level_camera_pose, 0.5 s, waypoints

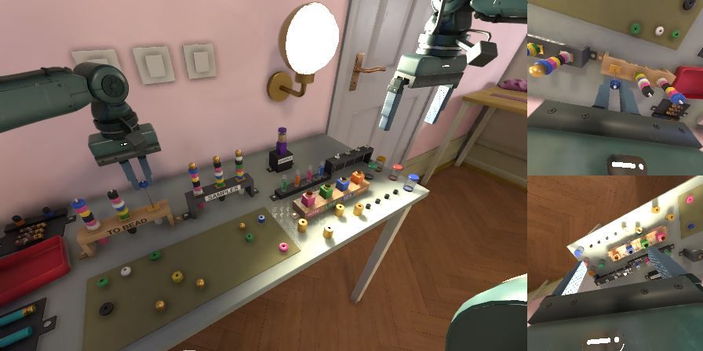R 303 177 436, 0 100 0, -96 0 -30, 110. L -270 301 387, 0 100 0, -85 0 -53, 17. Base. Camera 1209, 0 59 81, 100 0 0
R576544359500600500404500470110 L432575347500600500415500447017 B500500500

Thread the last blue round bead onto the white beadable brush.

L432591347500600500415500447027
